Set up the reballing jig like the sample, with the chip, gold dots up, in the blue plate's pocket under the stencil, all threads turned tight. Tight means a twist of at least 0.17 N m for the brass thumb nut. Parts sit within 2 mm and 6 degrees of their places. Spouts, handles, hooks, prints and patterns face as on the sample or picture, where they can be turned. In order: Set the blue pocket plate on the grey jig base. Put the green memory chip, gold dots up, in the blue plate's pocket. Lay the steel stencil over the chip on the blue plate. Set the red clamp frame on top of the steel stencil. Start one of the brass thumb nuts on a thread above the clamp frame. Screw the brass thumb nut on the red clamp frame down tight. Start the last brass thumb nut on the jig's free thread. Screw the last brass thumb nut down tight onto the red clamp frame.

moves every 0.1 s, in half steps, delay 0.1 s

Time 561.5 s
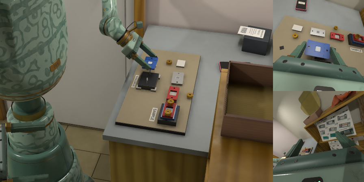C538 R452673416597509522517537409110e345683450 L512747609575565484478501402080e463669674

L451506468
L472510483
L490508493
hold
L500500500
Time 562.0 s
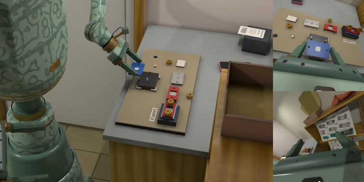C538 R452673416597509522517537409110e345683450 L503749603575565484479501402080e460675672

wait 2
L511500499
L524500497
L538500493
L542500492499500497500
L540502492
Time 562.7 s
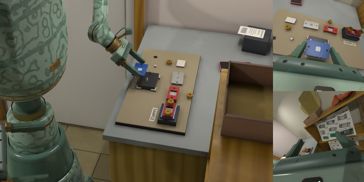C538 R452673416597509522517537409110e345683450 L509749602575564484479501402080e462675671

L531504493
L520506496
L513508500
L506508500
L503508499
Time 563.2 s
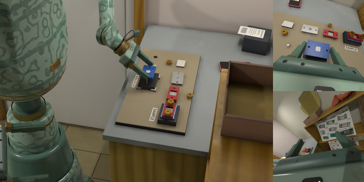C538 R452673416597509522517537409110e345683450 L515751601576564484479501402080e464677669

hold
hold
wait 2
L499498502
hold
L500500500
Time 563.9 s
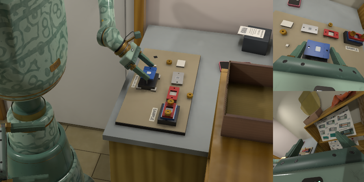C538 R452673416597509522517537409110e345683450 L515752601576564484479501402080e463677669

hold
L498500499
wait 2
L500504500
L500508500
L500510500
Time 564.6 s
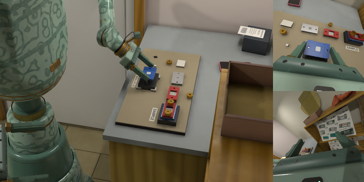C538 R452673416597509522517537409110e345683450 L515753601576564484479501402080e463678669

L500510500e506502495
L499508502
L500506500
hold
hold
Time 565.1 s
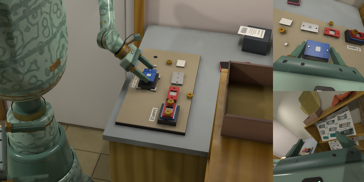C538 R452673416597509522517537409110e345683450 L515755601576563484479501402080e464679668

hold
hold
L499500502
hold
L499500502
L499500502
L499502502
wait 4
L500506500
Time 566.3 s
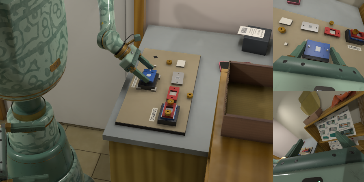C538 R452673415597509522517537409110e345683450 L515755601575564484478501402080e464679668

L500512500
L500514500
L500512500
hold
hold
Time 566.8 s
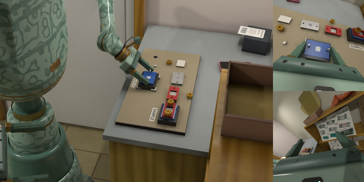C538 R452673416597509522517537409110e345683450 L515758601576564484479501402080e463680667

hold
L500500500500500500510
hold
hold
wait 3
L500488500
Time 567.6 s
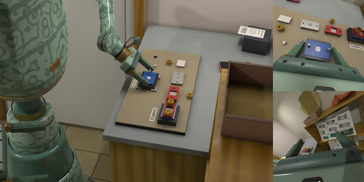C538 R452673416597509522517537409110e345683450 L515758601576564484479501402090e463680667

L499474502
L503456518500496500500
L505450537500488500500
L510464570499478502500
L514486598501470503500
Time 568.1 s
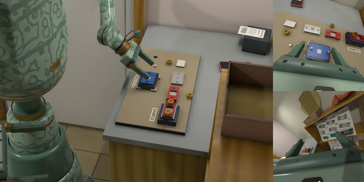C538 R452673415597509522517537409110e345683450 L516749609576564490487501401090e464672672

L517498614501466503500
L518502619499466502468
L517506616499466502500
L514514611501466503460
L512528591501472503460
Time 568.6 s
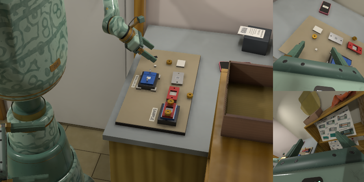C538 R452673416597509522517537409110e345683450 L520749636575565510513500401090e464661677

L508540569502478501460
L505536544500486500500
L501526523500492500460
L501512511500496500477
hold
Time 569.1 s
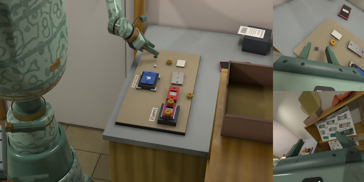C538 R452673416597509522517537409110e345683450 L522757649572566521528500404032e463664677

L500500500
hold
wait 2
L502506501
L506514500
L510522501
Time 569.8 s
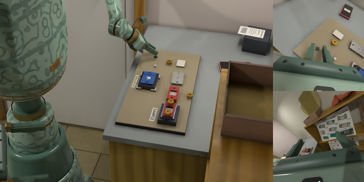C538 R452673416597509522517537409110e345683450 L523759649572566521528500404027e463666676

L510524503500502500500
L506520502
L502514501
hold
hold
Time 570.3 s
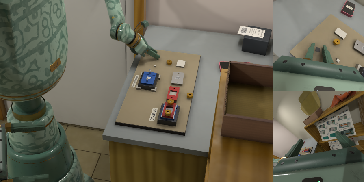C538 R452673415597509522517537409110e345683450 L524763650573566521527501404027e462669674

hold
hold
hold
hold
L497500501499500502497
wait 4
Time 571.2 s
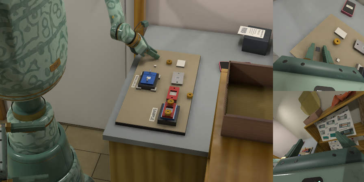C538 R452673416597509522517537409110e345683450 L524763650572566521527501404024e462669675

hold
L500500500500500500497
hold
L500500500500500500497
hold
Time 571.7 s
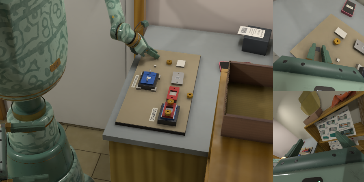C538 R452673416597509522517537409110e345683450 L524763650572566521527501404018e462669675

L500500500500500500497
hold
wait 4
L500488500
L501472498
L497448489500502500500
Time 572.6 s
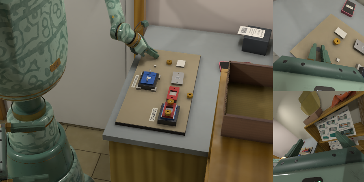C538 R452673416597509522517537409110e345683450 L524762650572566521527501404015e463667675

L493434475500508500500
L485444441500518500500
L478464409500528500500
L472484389500534500500
L469494384501534498500
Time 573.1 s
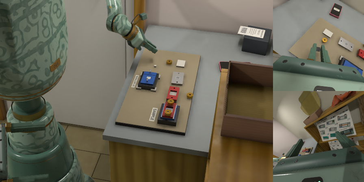C538 R452673416597509522517537409110e345683450 L520750635574567510513501401015e464662677

L470500382501534498500
L468502386498534499500e503544478
L474510402498530499500
L480520423500524500500
L486526450500516500500
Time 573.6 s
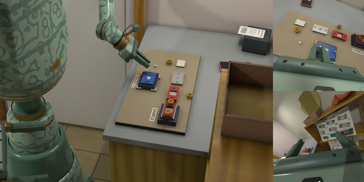C538 R452673415597509522517537409110e345683450 L512752606574566488483502401015e463675671

L490522472499510502500
L495512490
L499504497
hold
hold
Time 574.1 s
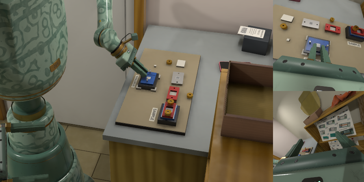C538 R452673416597509522517537409110e345683450 L511755602573567485479501402015e463678669

L506500500
L515502498498502499500
L518504497
L516506496
L511506497
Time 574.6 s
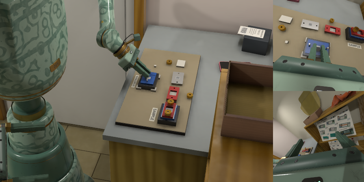C538 R452673416597509522517537409110e345683450 L514756602573566484478501403015e464678668

L509506499
L504506501
L500504500
L497502501
hold
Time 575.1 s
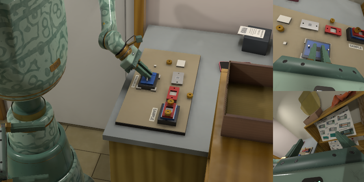C538 R452673416597509522517537409110e345683450 L515757601573566484478501403015e464679668

L500500500
hold
L500500500501500498505
hold
L500500500500500500500
L500500500
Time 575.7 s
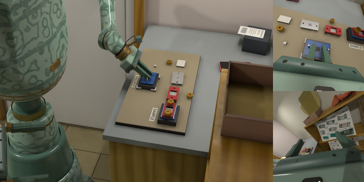C538 R452673416597509522517537409110e345683450 L515757601574566484478501403020e464679668

hold
hold
L500490500
L504480501
L527476506500498500500
L554482515
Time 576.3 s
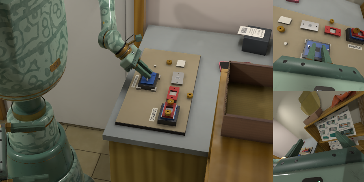C538 R452673416597509522517537409110e345683450 L517754602573566484478501402020e465677668

L580496518500496500500
L595508523500494500500
L592512522
L578510520500496500540
L555506513500496500540
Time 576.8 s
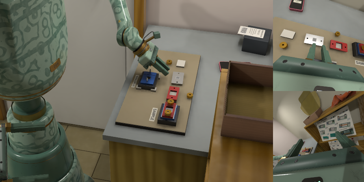C538 R452673416597509522517537409110e345683450 L537755607574566487481501402020e471676665

L535504509500498500540
L515502505500500500531
hold
hold
hold
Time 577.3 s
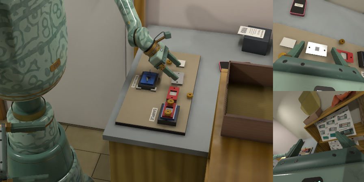C538 R452673416597509522517537409110e345683450 L544756608574566488483501402091e473677664

hold
L502504501
L506512500
L509520499
L509524499500498500500
L506522500
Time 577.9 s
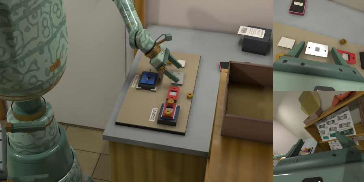C538 R452673416597509522517537409110e345683450 L545760608574566488483501401091e473679662

L502516501
L499508502
hold
hold
L498500499500500500497
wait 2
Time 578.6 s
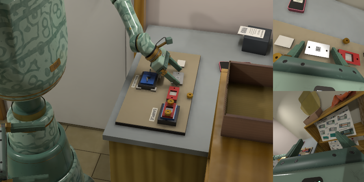C538 R452673416597509522517537409110e345683450 L545762608574566488484501401091e472681661

hold
hold
L500498500500500500496
hold
L500498500500500500497
L500500500
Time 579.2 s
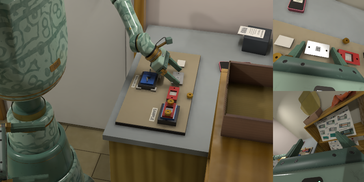C538 R452673416597509522517537409110e345683450 L546762608574566488484501401084e473681661

L500500500500500500497
hold
L500500500500500500497
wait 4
L500490500500500500496
L500476500500500500509
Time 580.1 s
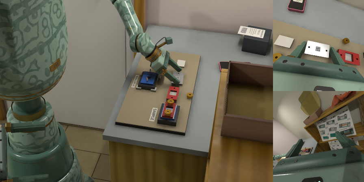C538 R452673416597509522517537409110e345683450 L545761608574566488484501401079e473680661

L494456498
L484442499
L456442495500502500500
L427454492500504500500
L409474491
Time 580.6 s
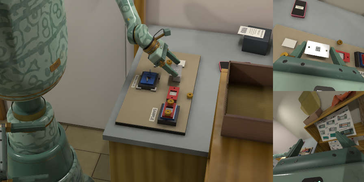C538 R452673416597509522517537409110e345683450 L539750607574566488483501402080e471672668

L402490491500502500500
L399500490500504500500
L400500490
L411500491500502500500
L425504492500502500500
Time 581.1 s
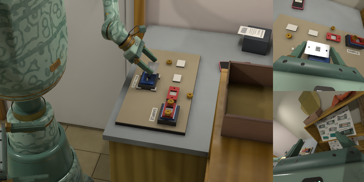C538 R452673416597509522517537409110e345683450 L514748605574566486480501402080e464672672

L450508493
L472512496
L488508498
hold
hold
